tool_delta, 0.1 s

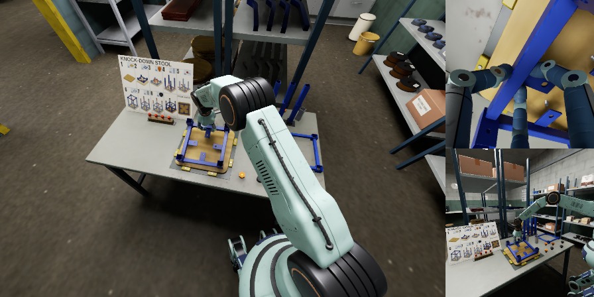R -77 698 596, 3 98 19, -20 19 -96, 23, tips 0 -18 145, 17 10 147, -17 11 147. Base. Camera 783, 0 84 55, 100 0 0

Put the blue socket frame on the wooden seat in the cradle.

R500500498502499500501t500529481i463478467m537478466 B500500500
